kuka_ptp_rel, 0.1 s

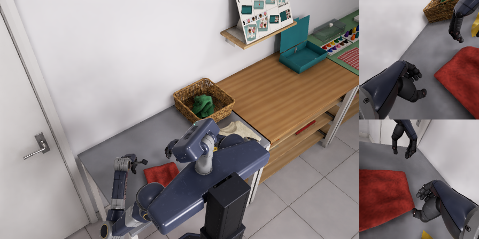R joints 67 53 -94 124 46 -69 24, 402 -114 887, -2 10 -100, 86 50 3, 33, tips 15 23 124, 21 71 125, 4 71 126, -13 72 122, -28 74 109. L joints 49 42 -71 109 46 -78 9, 467 95 891, -3 -11 -99, -84 54 -3, 34, tips 15 -23 125, 21 -71 125, 4 -71 125, -12 -72 122, -28 -73 109. Torso joints 550. Base. Camera -525 524 2389, 55 -41 -73, -60 -80 0

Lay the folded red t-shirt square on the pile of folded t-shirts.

R: PTP_REL {A1 -0.09, A2 -0.87, A3 -1.03, A4 0.40, A5 -3.52, A6 -0.71, A7 3.99}
R: GRIP(33.2)
L: PTP_REL {A1 -1.19, A2 -0.32, A3 -0.40, A4 -0.15, A5 -0.73, A6 0.42, A7 0.70}
L: GRIP(33.9)
